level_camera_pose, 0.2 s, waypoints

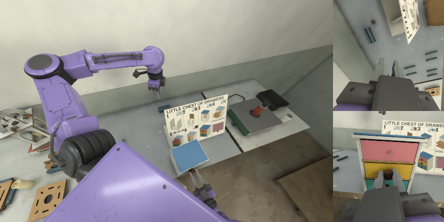R 149 686 76, -38 0 93, 90 -24 37, 24. L -51 445 428, 0 100 1, -21 1 -98, 24. Base. Camera 771, 0 81 58, 100 0 0
R537672269462500593590476537024 L487611357500600501479501402024 B500500500

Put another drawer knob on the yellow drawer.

R537671270462500593574439530039
